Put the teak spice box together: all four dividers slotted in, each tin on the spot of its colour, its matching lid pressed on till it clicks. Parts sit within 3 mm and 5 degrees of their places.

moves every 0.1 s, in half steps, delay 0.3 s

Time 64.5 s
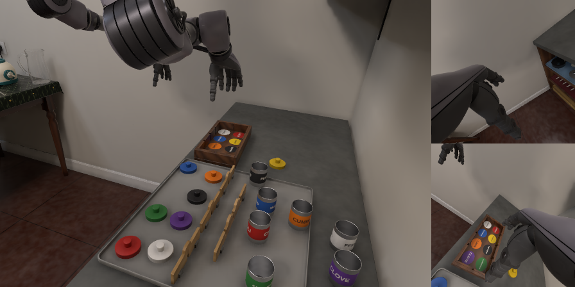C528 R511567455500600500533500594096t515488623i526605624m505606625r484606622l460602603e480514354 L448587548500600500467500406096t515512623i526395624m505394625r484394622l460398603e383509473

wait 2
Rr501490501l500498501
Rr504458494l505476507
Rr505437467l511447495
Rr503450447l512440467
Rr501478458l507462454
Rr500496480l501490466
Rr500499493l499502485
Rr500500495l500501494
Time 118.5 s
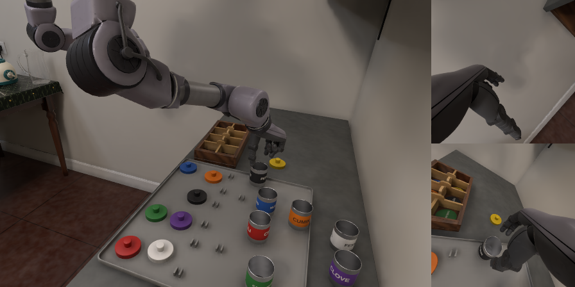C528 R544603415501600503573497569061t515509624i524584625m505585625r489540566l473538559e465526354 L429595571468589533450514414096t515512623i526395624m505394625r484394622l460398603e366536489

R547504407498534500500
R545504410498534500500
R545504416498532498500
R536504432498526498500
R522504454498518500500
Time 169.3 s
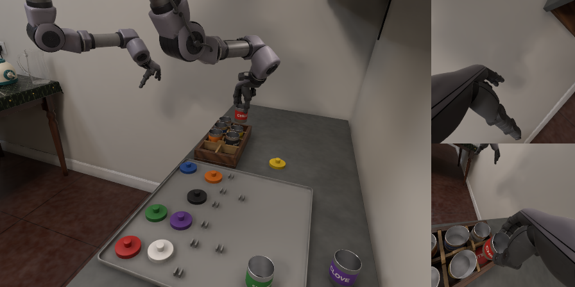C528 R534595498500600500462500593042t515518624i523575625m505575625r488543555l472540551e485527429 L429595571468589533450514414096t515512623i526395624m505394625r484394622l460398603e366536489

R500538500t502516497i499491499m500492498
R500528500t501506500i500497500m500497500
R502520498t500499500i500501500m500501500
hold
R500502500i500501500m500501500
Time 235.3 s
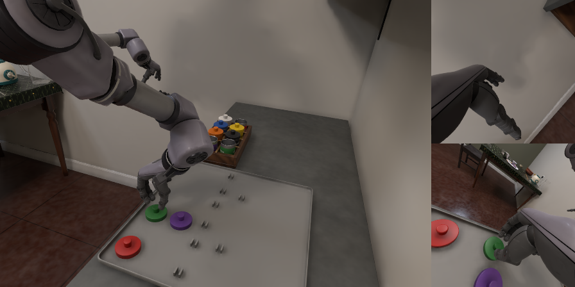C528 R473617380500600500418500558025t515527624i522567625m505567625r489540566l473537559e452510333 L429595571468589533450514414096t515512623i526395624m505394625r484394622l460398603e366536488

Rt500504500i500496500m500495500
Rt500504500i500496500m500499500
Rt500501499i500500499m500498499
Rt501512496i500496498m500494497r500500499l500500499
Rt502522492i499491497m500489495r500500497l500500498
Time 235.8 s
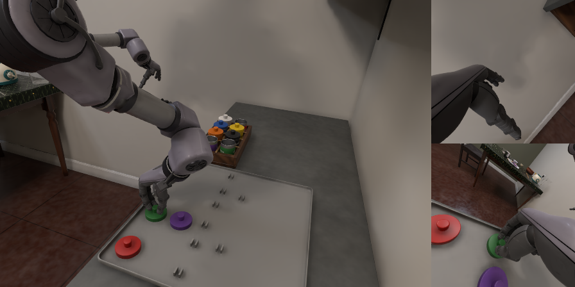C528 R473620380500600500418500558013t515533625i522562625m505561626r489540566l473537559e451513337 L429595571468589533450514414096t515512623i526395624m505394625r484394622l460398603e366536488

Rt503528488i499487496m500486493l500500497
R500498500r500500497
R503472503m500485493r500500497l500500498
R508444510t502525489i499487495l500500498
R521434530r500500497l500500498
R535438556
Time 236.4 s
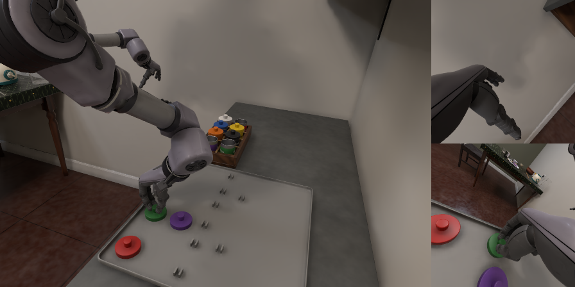C528 R473620380500600500418500558008t516537624i522560625m505560625r489541563l473537556e451513337 L429595571468589533450514414096t515512623i526395624m505394625r484394622l460398603e366536489

R547458573r500501497l500501498
R556476586
R560486591
R557490590r500501498l500501499
R559490589
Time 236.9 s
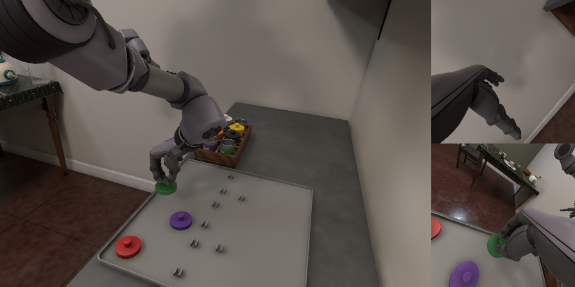C528 R479606389500600500418500558008t515537624i522560625m505560625r488541559l473537554e457510333 L429595571468589533450514414096t515512623i526395624m505394625r484394622l460398603e366536489

R557488590
R559488589r500501500l500501499
R559488587
R559488589
R560488591
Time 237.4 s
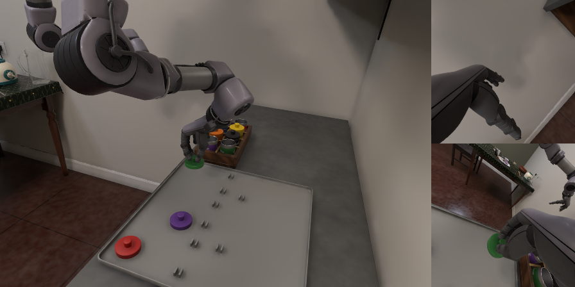C528 R497602416500600500418500558008t515537624i522560625m505560625r488542556l473539552e463526354 L429595571468589533450514414096t515512623i526395624m505394625r484394622l460398603e366536488

R557488590
R554488584
R544490568
R531494548
R518498525
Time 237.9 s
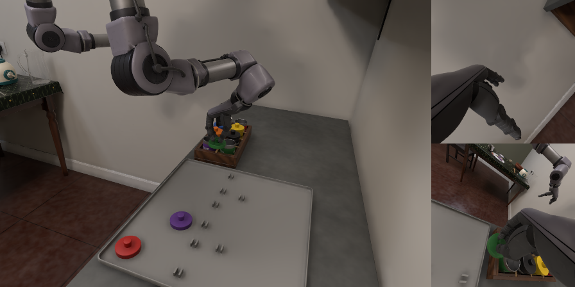C528 R511599438500600500418500558008t515537624i522560625m505560625r488543556l472540551e473535382 L429595571468589533450514414096t515512623i526395624m505394625r484394622l460398603e366536488

hold
hold
hold
R502518500
R503534497
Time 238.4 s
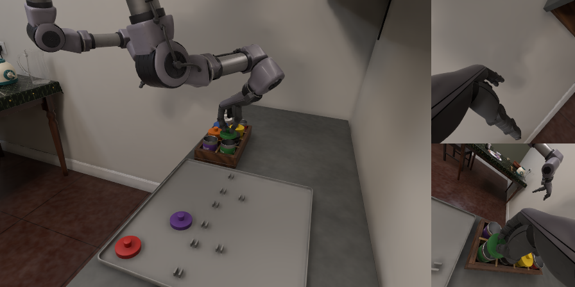C528 R520597452500600500418500558008t515537624i522560625m505560625r488543556l472540551e479535395 L429595571468589533450514414096t515512623i526395624m505394625r484394622l460398603e366536488

R502534498
R502524500
R500520500
R495520497
R495518495
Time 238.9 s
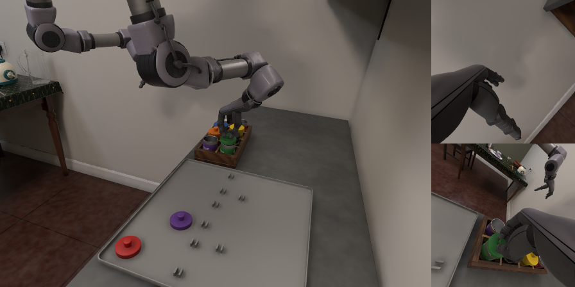C528 R521602451500600500418500558008t515537624i522560625m505560625r488543556l472540551e479535396 L429595571468589533450514414096t515512623i526395624m505394625r484394622l460398603e366536489

R492524494
R490524494
R490522494
hold
hold
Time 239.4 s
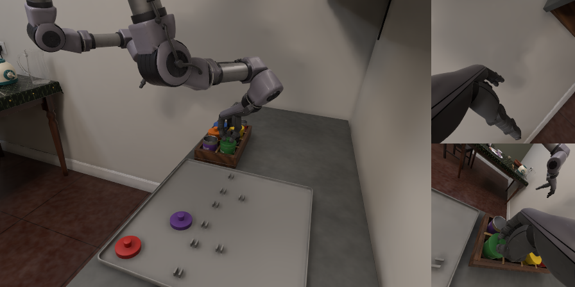C528 R521605451501600501418500558008t515537624i522560624m505560625r488543556l472540551e479535397 L430595571469589533450514414096t515512623i526395624m505394625r484394622l460398603e366536489

R495510497
R498502498500500500500t502519492i499491497m500490496
R498500500t501507498i500497499m500496499
Rt500499500i500501500m500500499
R500500500m500501500
Ri500501500
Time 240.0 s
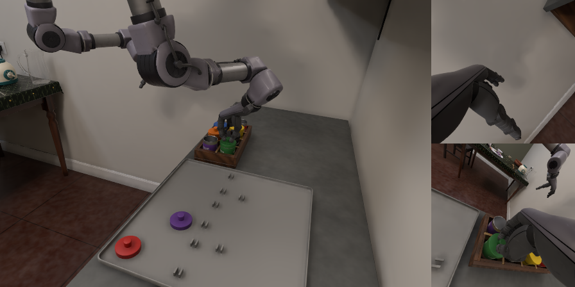C528 R521605451501600501418501558008t515537624i522560625m505560625r488543556l472540551e479535397 L429595571468589533450514414096t515512623i526395624m505394625r484394622l460398603e366536489

Rt500500499i500501500m500501500
Rt500498500i500503500m500503500
Rt500493500i501506500m500505500r500499503l500499502
Rt500492501i501507501m500506500r500499505l500499504
Rt500495501i500503501m500503500r500499505l500499504
Rr500499505l500499505
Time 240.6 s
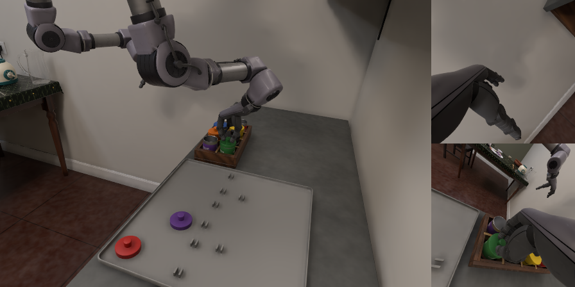C528 R521605451501600501418500558015t515533624i522564625m505563625r488543556l472540551e479535397 L429595571468589533450514414096t515512623i526395624m505394625r484394622l460398603e366536489

R500498498t500499500m500499500r500499504l500499504
R500494498r500498504l500499503
R496476493l500500502
R492460483t500499500i500501500m500501500l500500501
R482470457i500500499
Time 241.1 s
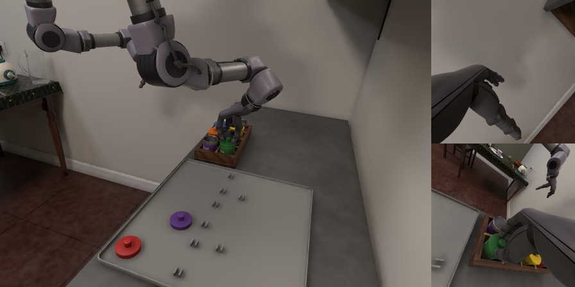C528 R521605451501600501418500558025t515527625i522568626m505567625r489541563l473538557e479535397 L429595571468589533450514414096t515512623i526395624m505394625r484394622l460398603e366536489

R474494432
R466510413
R463518408
R461520408i500500501
R463520408500500502500
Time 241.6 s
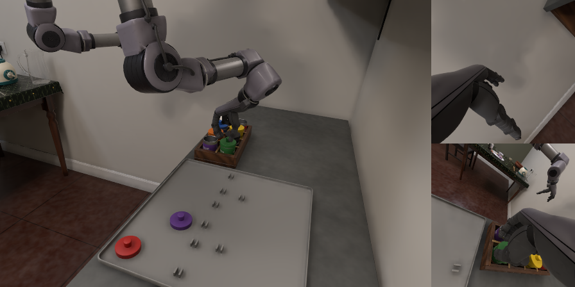C528 R517599442501600500418501558026t515526624i522568625m505568625r489540566l473538559e476535385 L429595571468589533450514414096t515512623i526395624m505394625r484394622l460398603e366536489

R462520406
R462520406
R462520406
R462520406
R463520408
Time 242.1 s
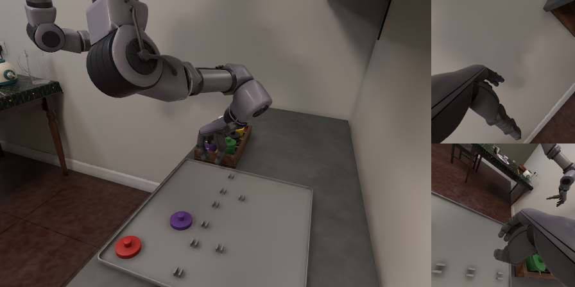C528 R506605414500600501418500558027t515526624i522568626m505568625r489540566l473538559e470527358 L429595571468589533450514414096t515512623i526395624m505394625r484394622l460398603e366536489

R463520410
R462520406
R463520410
R472516429
R480510449
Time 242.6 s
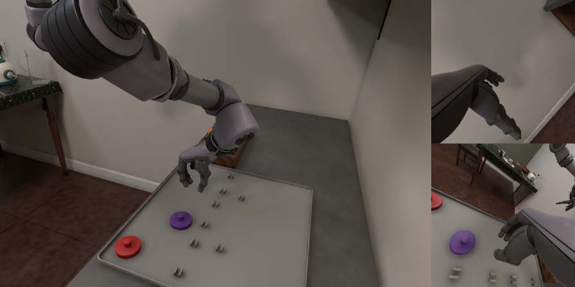C528 R495610388500600501418500558027t515526624i522568626m505568625r489540566l473538559e468514338 L429595571468589533450514414096t515512623i526395624m505394625r484394622l460398603e366536489

R490504476
hold
hold
hold
R500512500
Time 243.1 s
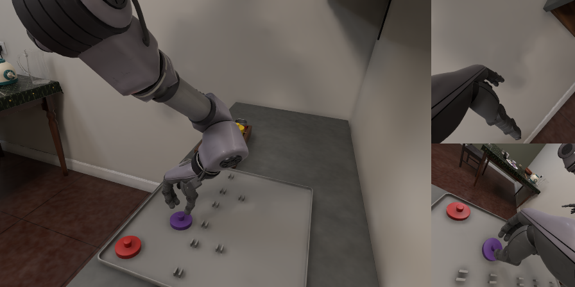C528 R489613374500600501418500558027t515526624i522568626m505568625r489540566l473538559e468505330 L429595571468589533450514414096t515512623i526395624m505394625r484394622l460398603e366536489

R500524502t500502500i500497500m500498500
R500528502t500505500i499494500m500495500
R500526500i499494500
R500522500t500505500i499493500m500495500
R498516500t500504500i499493499m500495500
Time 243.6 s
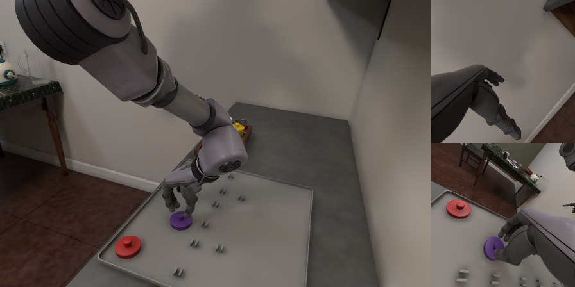C528 R489617374500600501418500558024t515527624i522566626m505567625r489540566l473538559e467508332 L429595571468589533450514414096t515512623i526395624m505394625r484394622l460398603e366536488

R500508500t500504500i499493499m500495500
Rt500499500i499493499m500495500
Rt500505499i500496499m500498499
Rt502517495i499492497m500494497r500501498l500500498
Rt503527489i499488494m500490494r500500497
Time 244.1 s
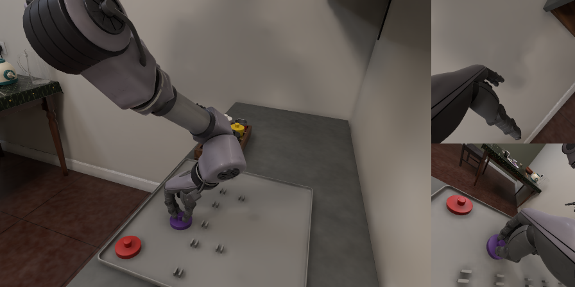C528 R489620374500600501418500558012t515532625i521559626m505560626r489540566l473538559e465512336 L429595571468589533450514414096t515512623i526395624m505394625r484394622l460398603e366536488

Rt503528488i499485494m500488494r500500497l500500497
R500500502t503527489i499484494m500487494r500500497
R501474504i499485494r500500497l500500498
R503446512t503524491i499487495m500488495r500500497l500500498
R507434533t502519493i499489496m500491496r500501497l500500498
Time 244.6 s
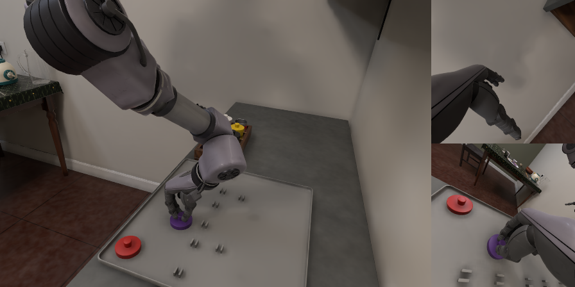C528 R489620374500600501418500558008t515535624i521557625m505558625r489540563l473538557e465512336 L429595571468589533450514414096t515512623i526395624m505394625r484394622l460398603e366536489

R512438561t503522492i499488496m500489495r500501497l500501498
R516456587t503525490i499486495m500488494l500501498
R518476598t502519493i499489496m500490496r500501498l500501498
R519486604l500501498
R519488604r500501499
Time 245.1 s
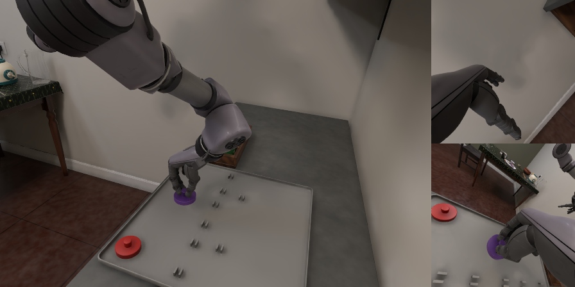C528 R491606384500600500418500557008t515534624i521557626m505558625r488541558l473538553e469505330 L429595571468589533450514414096t515512623i526395624m505394625r484394622l460398603e366536489

R519488604m500490495r500501499l500501499
R519490602
R519490602
R519488600
R519488602
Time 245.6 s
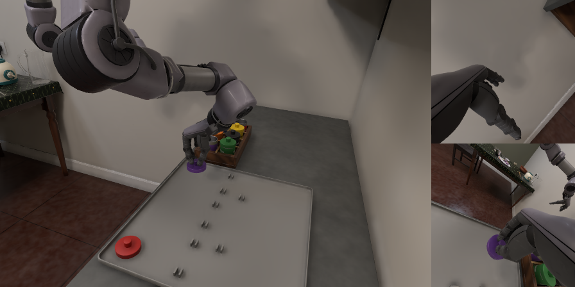C528 R497602412500600501418500558008t515534624i521557626m505558625r488542556l472540551e464522348 L429595571468589533450514414096t515512623i526395624m505394625r484394622l460398603e366536488

R519488604
R519488604
R520488598
R516490580
R511492557
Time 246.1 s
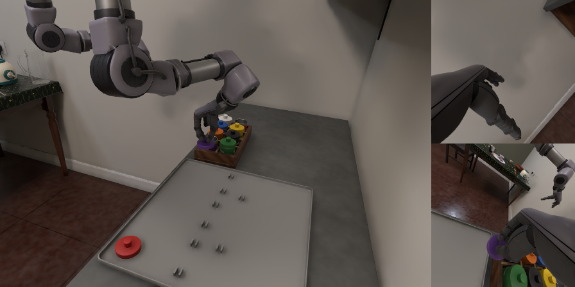C528 R502599441500600501418500558008t515534624i521557626m505558625r488543556l472540551e462536378 L429595571468589533450514414096t515512623i526395624m505394625r484394622l460398603e366536488

R504496526t503519493
R502500508500500500500
hold
R500500500
R500502500
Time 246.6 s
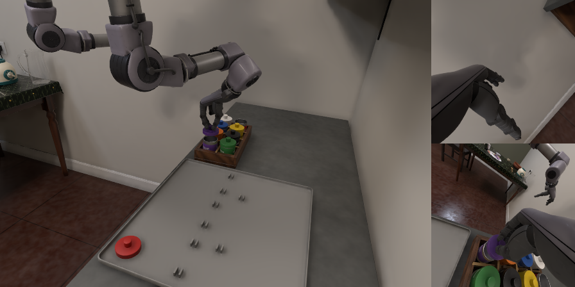C528 R505597457500600501418500558008t515534624i521557626m505558625r488543556l472540551e464538398 L429595571468589533450514414096t515512623i526395624m505394625r484394622l460398603e366536488

R500518500
R500534500
R498532500
R500524500
R500520498t502519493
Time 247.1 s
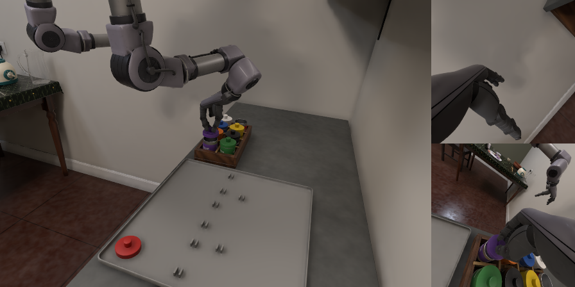C528 R505599457500600501418500558008t515534624i521557626m505558625r488543556l472540551e464538398 L429595571468589533450514414096t515512623i526395624m505394625r484394622l460398603e366536489

R497518497
R495518495
R494522491t502522492i499488495m500490495
R494522491t503526490i499487495m500489495
Rt503528488i499485494m500488494
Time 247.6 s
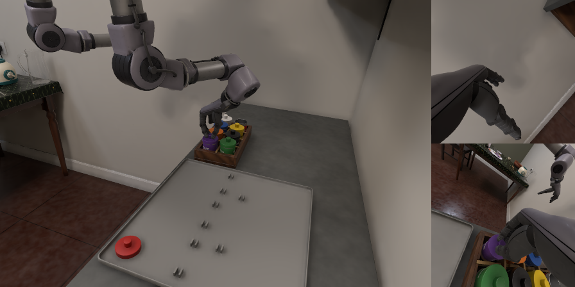C528 R505605457500600501418500558008t515534624i521557626m505558625r488543556l472540551e465537399 L429595571468589533450514414096t515512623i526395624m505394625r484394622l460398603e366536489

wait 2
R497512495
R498502498500500500500t502521492i499489496m500491496
R498500498t501507498i500496499m500497499
R500500498t500499500i500501500m500500499
Rm500501500
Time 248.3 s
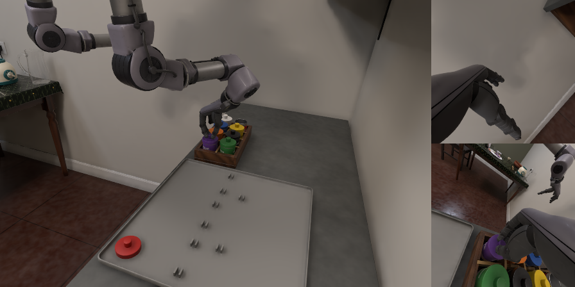C528 R505605456500600501418499558008t515534624i521557625m505558625r488543556l472540551e465538399 L430595571469589533450514414096t515512623i526395624m505394625r484394622l460398603e366536488

Rt500499500i500501500
Ri500501500m500501500
Rt500497500i500503500m500503500
Rt500494500i501510500m500507500r500499503l500499502
Rt500493500i501511499r500499505l501498505
Rt500496500i501507500r500499505l501498506
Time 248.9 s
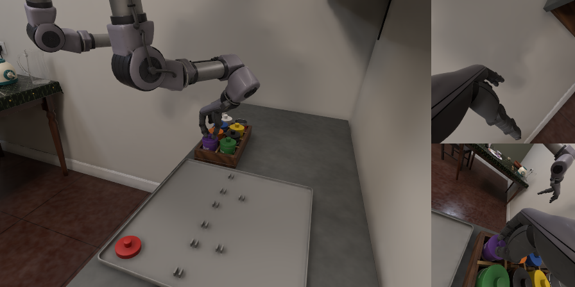C528 R505605456500600501418499558012t515532624i521558626m505560625r488543556l472540551e465538399 L429595571468589533450514414096t515512623i526395624m505394625r484394622l460398603e366536489

Rt500499500i500501500m500501500r500499506l500499505
R500498500t500501500r500499505l500500504
R500492500i500498500r500499504
R496474493500498500500t500502500
R491458479500494500500t500499500i500501500m500501500
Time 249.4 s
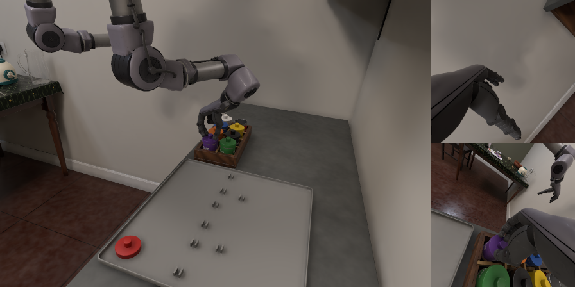C528 R505605456500600501418499558027t515525624i522568625m505567625r489541562l473538557e465538399 L429595571468589533450514414096t515512623i526395624m505394625r484394622l460398603e366536489

R481470453500488500500t500499500
R472492429500484500500t500499500
R463506410500480500500
R461514402500476500500
R461516402500476502500
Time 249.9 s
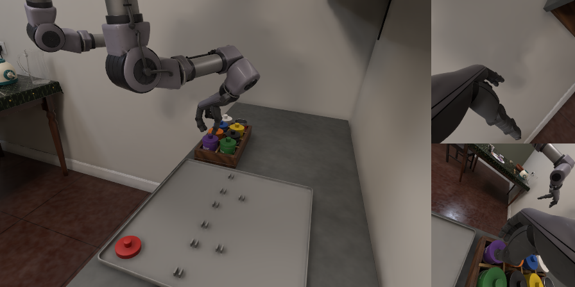C528 R503598451500600501416500554027t515526624i522568625m505567625r489540566l473538559e462538393 L429595571468589533450514414096t515512623i526395624m505394625r484394622l460398603e366536489

R461516400498476502500
R461516400498476500500
R460518403500476500500
R459518401500476500500
R461516402498476500500
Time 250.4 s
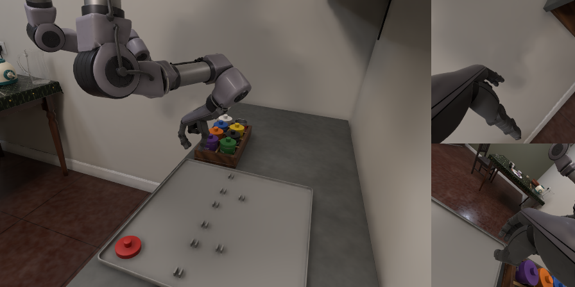C528 R492601425500600501406499534027t515526624i522568625m505568625r489540566l473538559e456534371 L429595571468589533450514414096t515512623i526395624m505394625r484394622l460398603e366536489

R461516402498476500500
R461516402500476500500
R461514402500476500500
R461514402498476500500
R461516402498476500500
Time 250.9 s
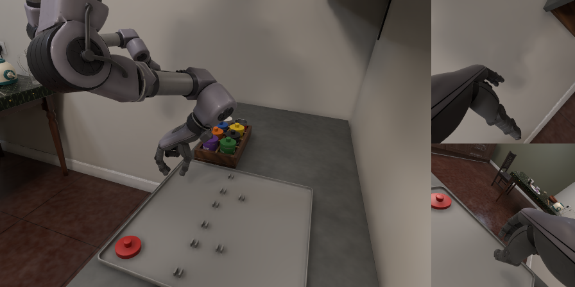C528 R481606397500600501401500512027t515526624i522568625m505568625r489540566l473538559e451525351 L429595571468589533450514414096t515512623i526395624m505394625r484394622l460398603e366536489

R460516403500476500500
R461516402500478498500
R462516404500478498500
R468512423500480500500
R478506448498486500500
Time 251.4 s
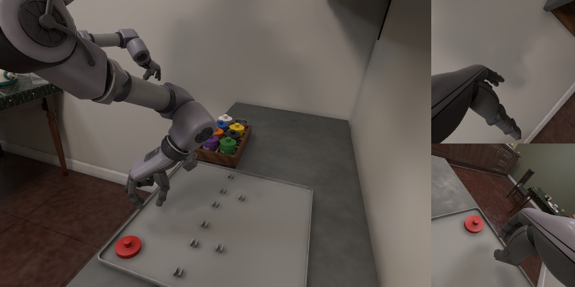C528 R470610370499600501401500489027t515526624i522568625m505568625r489540566l473538559e446513337 L429595571468589533450514414096t515512623i526395624m505394625r484394622l460398603e366536489

R490504474
R496502493500498500500
R500500500
hold
R500502500
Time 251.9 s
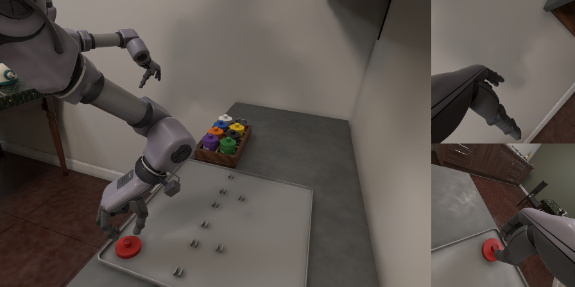C528 R463613352500600500403500474027t515526624i522568625m505568625r489540566l473538559e442506332 L429595571468589533450514414096t515512623i526395624m505394625r484394622l460398603e366536489

R502512502
R503522503t500502500i500498500m500498500
R503526503t500505500i500495500m500495500
R500526500m500495500
R500522500t500504500i500495500m500495500
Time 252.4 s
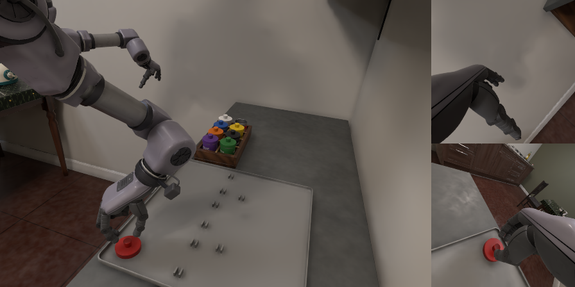C528 R463615352500600500403500474027t515526624i522568625m505568625r489540566l473538559e442507333 L429595571468589533450514414096t515512623i526395624m505394625r484394622l460398603e366536489

R500516500t500504500i500495500m500495500
Ri500495500m500495500
Rt500504500i499494500m500495500
Rt500499500i499494500m500500499
Ri499493500
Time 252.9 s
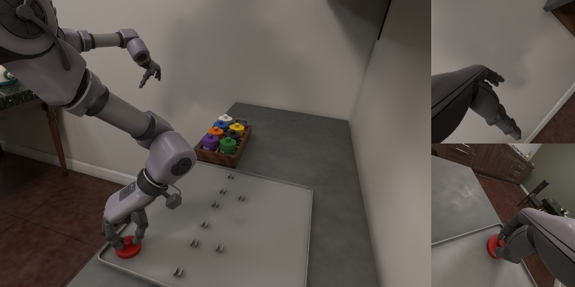C528 R464620352500600500403500474014t515531624i522561626m505560626r489540566l473538559e442512337 L429595571468589533450514414096t515512623i526395624m505394625r484394622l460398603e366536488

Rt501508498i500496498m500496498
Rt502520494i499492496m500490497r500500498l500500498
R503500503t504530489i499488494m500486495r500500497
R501474506500502500500t504529488i499486494m500486494l500500497
R505442511500504500500m500486493r500500497
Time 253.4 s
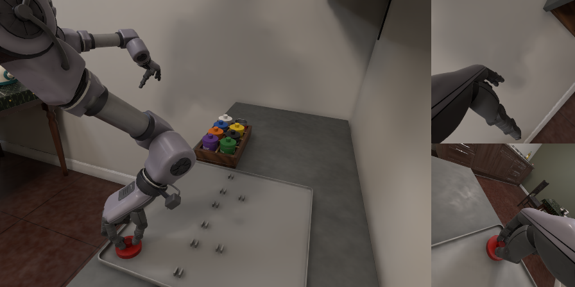C528 R463620352500600500403500474011t514531624i521557626m505558625r489540565l473538559e441512337 L429595571468589533450514414096t515512623i526395624m505394625r484394622l460398603e366536489

R517428531500510500500r500500497l500500498
R529428555500518500500l500500498
R538450579500524500500r500501497l500500498
R543472591500528502500
R547484600502530502500m500485492r500501497l500501498
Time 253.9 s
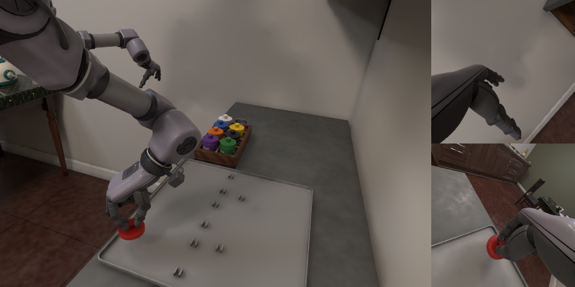C528 R466608358500600500402500480008t515534624i521557625m505557625r489540561l473538556e444505331 L429595571468589533450514414096t515512623i526395624m505394625r484394622l460398603e366536489

R549486600502532500500
R549488598500532500500
R549490598500530500500r500501499l500501498
R547490598500530500500
R547488598500530500500
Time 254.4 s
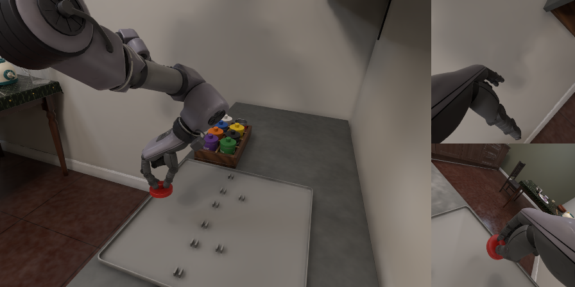C528 R478601383500600500400500507008t515534624i521557625m505557625r488541557l473539553e454511335 L429595571468589533450514414096t515512623i526395624m505394625r484394622l460398603e366536488

R546488596502530500500
R548488596502530500500
R548488596500530500500
R547488598500530500500
R546488596502530500500
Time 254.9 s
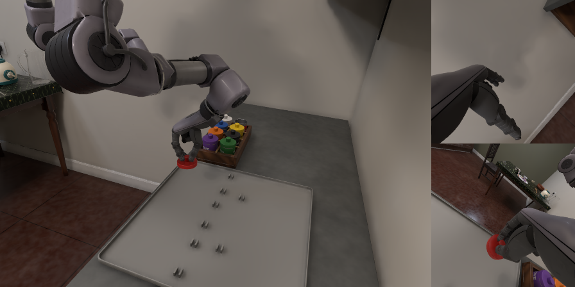C528 R491598410500600500406500535008t515534624i521557625m505557625r488542556l472540551e460524351 L429595571468589533450514414096t515512623i526395624m505394625r484394622l460398603e366536488

R549488598502530500500
R548488596500530500500
R546488596500530498500t502527489l500501500
R546488596500530498500
R546488596500530500500
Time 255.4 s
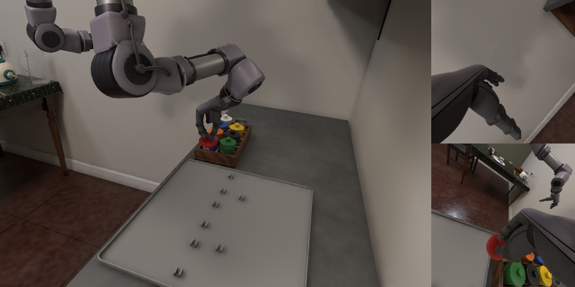C528 R505595436499600500420499560008t515534624i521557625m505557625r488542556l472540551e466534371 L429595571468589533450514414096t515512623i526395624m505394625r484394622l460398603e366536488

R549488598502530500500
R546488596502530498500
R546488596500530498500
R546488596500530498500
R549488598502532498500
